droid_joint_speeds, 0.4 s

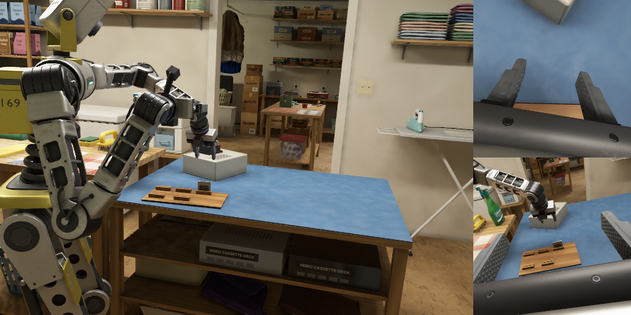R joints 10 19 16 139 -89 78 -26, 356 -118 1161, 39 92 -7, 92 -39 1, 110. L joints 95 54 -118 99 61 -76 -66, 492 366 917, 24 41 -88, 87 -49 0, 60. Torso joints 454. Base. Camera 262 -1207 1280, 22 95 -22, 98 -21 5

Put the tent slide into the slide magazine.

[0.01, 0.00, 0.00, 0.00, 0.00, 0.00, 0.01, 0.00, -0.17, -0.51, 0.05, -0.02, 0.13, -0.24, 0.71, 0.41, -0.003, 0.000, 0.000, 0.000]
